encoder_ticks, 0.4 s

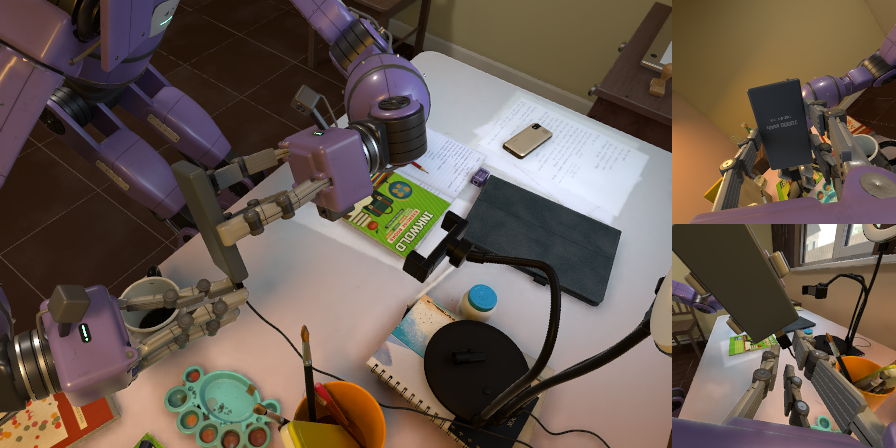R joints 13 52 53 94 128 -85 127, 471 -461 943, 58 79 -20, 76 -61 -23, 13. L joints 98 7 -43 71 124 -55 84, 457 -413 1027, -50 -87 0, -75 43 -50, 65. Torso joints 307. Camera 659 -656 1406, -19 59 -78, 92 38 6
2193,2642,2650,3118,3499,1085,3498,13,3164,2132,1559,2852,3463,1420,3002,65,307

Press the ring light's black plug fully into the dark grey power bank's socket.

2196,2639,2660,3125,3488,1086,3467,0,3164,2131,1560,2850,3463,1420,2999,55,307
